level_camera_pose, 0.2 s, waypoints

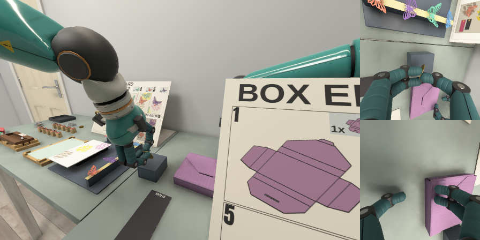R 159 240 330, -13 95 -27, -38 -30 -88, 52, tips 0 -35 132, 12 34 133, -12 34 133. L -91 182 276, 15 91 39, 32 -42 85, 0, tips 0 8 129, 12 -4 130, -12 -4 131. Base. Camera 262, 0 30 95, 100 0 0
R540560332487595473462470412052t500500500i500500500m500500500 L477546319515591539532458585000t500500500i500500500m500500500 B500500500

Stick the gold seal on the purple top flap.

R540561332487596474462471412052i500500501m500500501 L485545320515591539532458585001t500497498i500502499m500504498
